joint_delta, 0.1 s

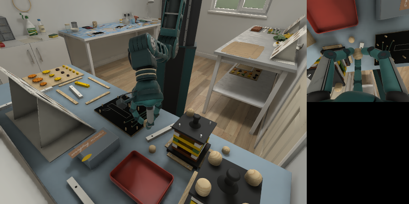R joints 9 14 99 22 -79 148, 512 -24 130, 0 1 -100, -90 -44 0, 22, tips 0 -19 152, 16 9 152, -17 10 152. Torso joints 798. Base. Camera 900 75 501, -80 -17 -58, -23 97 3

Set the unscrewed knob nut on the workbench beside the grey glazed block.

R543493432457595542485t500509496i489494494m512492493 B500500500
